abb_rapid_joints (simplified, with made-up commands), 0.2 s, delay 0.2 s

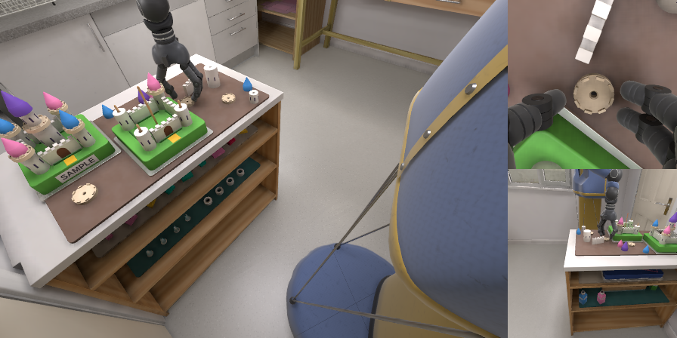R joints 97 33 -118 93 -65 4 -54, 814 -219 851, 0 0 -100, -92 -39 0, 54, tips 0 -39 177, 15 38 178, -15 37 178. Torso joints 737. Camera 250 280 1305, 32 -52 -79, -89 -45 -6
MoveAbsJ [97.1,33.4,-118.1,92.6,-65.4,4.4,-54.1], v10, fine, tool0;
g_MoveTo 53.7;
Set_thumb [0.0,-38.7,176.7];
Set_index [15.2,37.6,177.8];
Set_middle [-15.2,37.4,178.2];
Set_torso [737.3];

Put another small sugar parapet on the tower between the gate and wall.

MoveAbsJ [96.4,33.3,-118.2,92.2,-64.9,4.0,-54.4], v50, fine, tool0;
g_MoveTo 54.0;
Set_thumb [0.0,-38.5,176.7];
Set_index [15.2,37.8,178.6];
Set_middle [-15.2,37.5,178.1];
